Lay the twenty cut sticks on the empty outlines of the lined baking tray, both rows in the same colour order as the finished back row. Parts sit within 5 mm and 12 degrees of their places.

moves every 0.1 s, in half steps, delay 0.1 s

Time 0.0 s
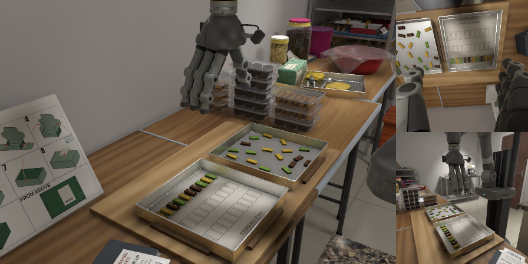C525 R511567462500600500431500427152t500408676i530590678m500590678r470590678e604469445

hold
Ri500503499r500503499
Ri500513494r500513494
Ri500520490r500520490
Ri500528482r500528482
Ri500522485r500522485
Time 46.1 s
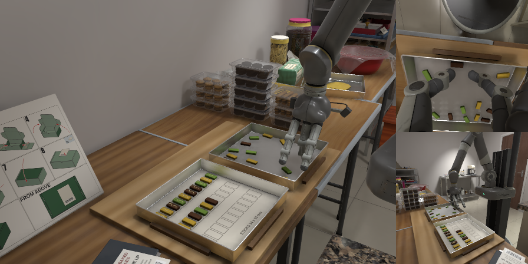C525 R579627502500600500449500414026t500474676i530625657m500523678r470624657e612471464

R505504504
hold
hold
R500518500t500504500m500497500
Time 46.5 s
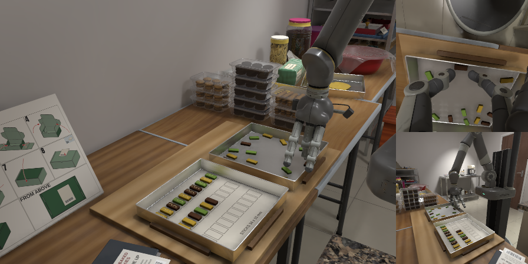C525 R580628503500600501451501413026t500474676i530625657m500523678r470625657e612472466

R500536500t500505500m500495500
R500534500t500505500
R500520500t500505500m500495500
Rt500505500m500496500
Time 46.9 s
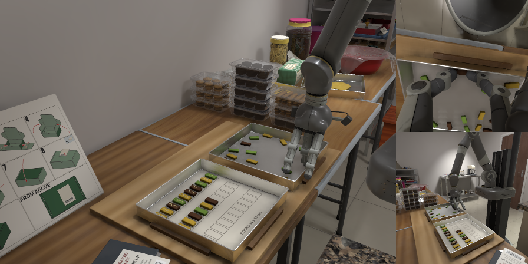C525 R580634503500600501451501413017t500478676i530625657m500519678r470625657e608474471

Rt500503499i500499501m500496499r500499501
Rt500505498i500493506m500491497r500493506
Rt500505498m500491497
Ri500492506r500492506
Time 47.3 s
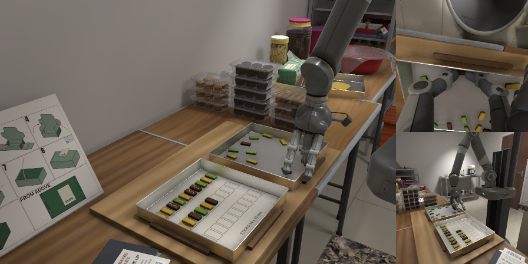C525 R580634503500600501451501413011t500482675i530621660m500515677r470621660e608475471

Ri500492506r500492506
R500498500i500492506r500492506
R500492500i500492505r500492505
R500480500i500492505r500492505
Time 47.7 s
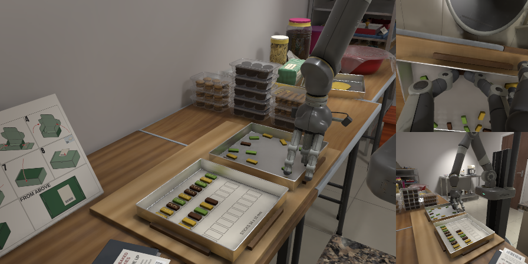C525 R580634503500600501451501413008t500482675i530612667m500514677r470612667e608475471

R501472498i500492505r500492505
R501480498i500492505r500492505
Ri500492505r500492505
hold
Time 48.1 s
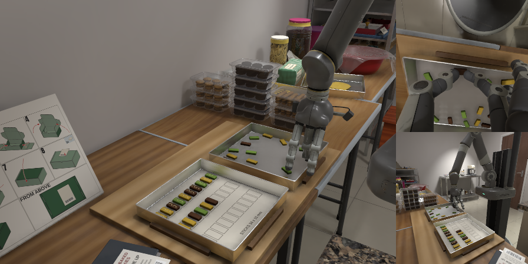C525 R581629502500600501451501413008t500482675i530602673m500513677r470602673e611473467

hold
R496486498
R489470495498504499500
R469458482498518499500
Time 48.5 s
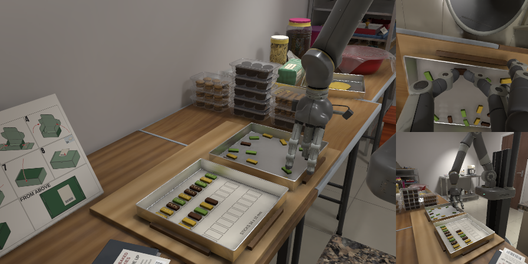C525 R580627502500600501451501413008t500482675i530598675m500513677r470598675e611472466

R445456467499532502500
R418468453498548504500
R400486440497562503500
R396498438497570503500
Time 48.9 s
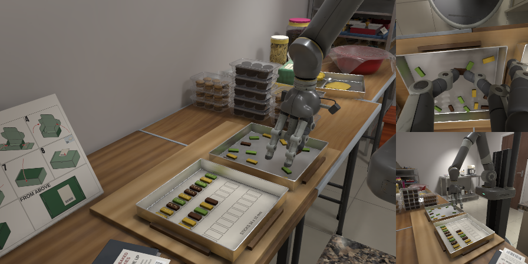C525 R566619494499600500428499431008t500482675i530598675m500513677r470598675e611469458

R402500441496572505500
R405500442497574507500
R407500443497572507500
R407502443499570506500
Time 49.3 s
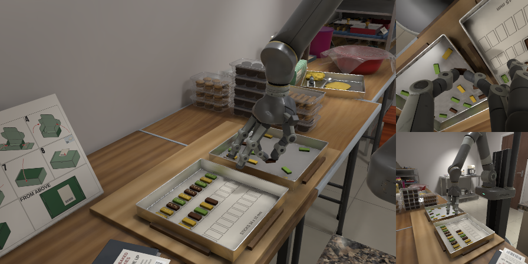C525 R544619481496600499402496479008t500482675i530598675m500513677r470598675e601471455

R409502444499570506500
R412502443499568506500
R411510445502562505500
R411522445502556505500
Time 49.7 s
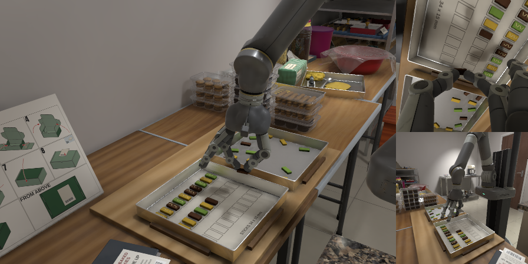C525 R524620469493600503405492531008t500482675i530598675m500513677r470598675e591474448

R427538452500544504500
R452548470501528503500
R476544485501514503500
R491530496
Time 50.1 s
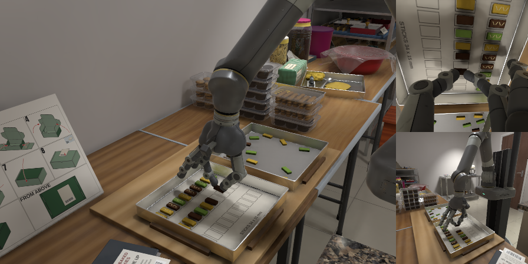C525 R510629460493600506418491556008t500482675i530598675m500513677r470598675e576482441

R502520501
R502514501
R502508501
hold
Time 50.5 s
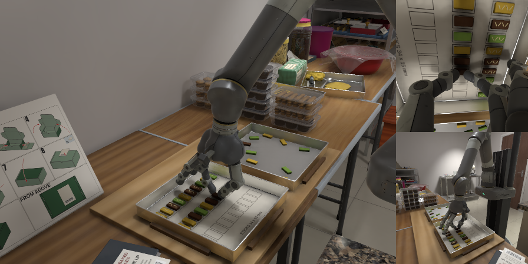C525 R509633459492599506418490557008t500482675i530598675m500513677r470598675e572485441

hold
R500500500
hold
Rt500503499i500503498m500496498r500503498
R500502500t500498500i500513492m500502500r500513492
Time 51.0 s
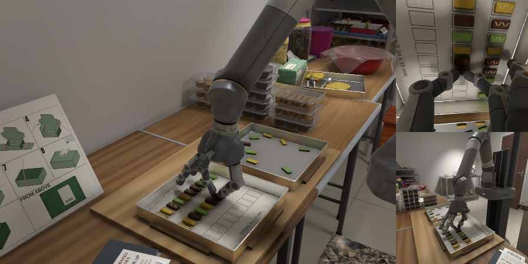C525 R510633460492599506418490557008t500482675i530598675m500513677r470598675e572485441

R500498500t500493501i500523484m500508501r500523484
R500490500t500492501i500520486m500510501r500520486
R508470506500502500500t500493501i500515488r500515488
R522448514500506500500i500508494r500508494
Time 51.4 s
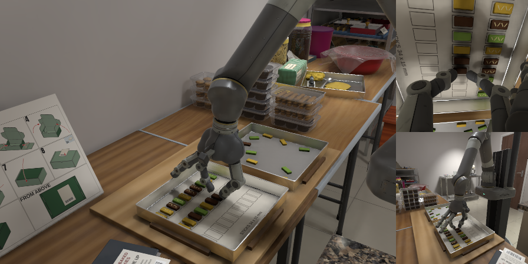C525 R510632460492599506418490557020t500477676i530619662m500521678r470619662e573484441

R547440532499514497500
R575450549497520497500
R592468563495528496500
R606488571494534493500
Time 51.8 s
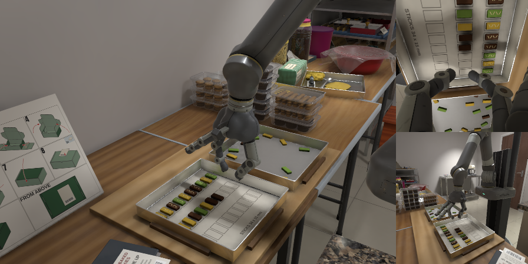C525 R522620468493600506426491567026t500475676i530625657m500523678r470625657e585477442

R613502575494538493500
R613508575494540495500
R608518572494536495500
R599534568494530495500
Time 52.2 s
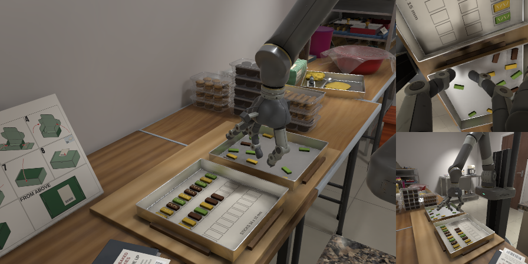C525 R547621484498600502448497585026t500475676i530625657m500523678r470624657e595472447

R578538552495522496500
R551528534499514497500
R528516517501506498500
hold
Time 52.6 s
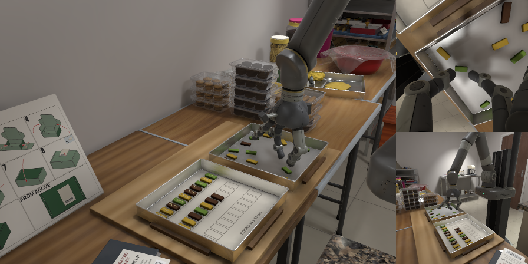C525 R562627494500600499461501592026t500475676i530625657m500523678r470624657e596474455

hold
hold
hold
R500518500500502500500t500505500m500495500
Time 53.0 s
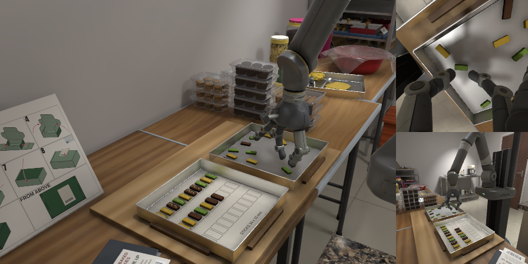C525 R562628494500600499461501592026t500475676i530625657m500523678r470624657e595474456

R500534500e468518512
R499532502t500505500m500495500e471516511
R500520500t500505500m500495500e484510511
Rt500502499m500497499
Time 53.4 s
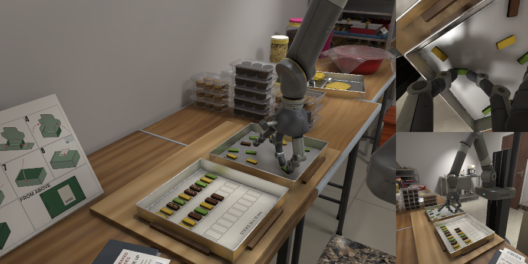C525 R562634494500600499462501592016t500479676i530625657m500519678r470624657e591477458

Rt500505499i500497502m500493498r500498502
R500504500t500506498i500492507m500491497r500493506
Rr500490508
Ri500492506r500491507
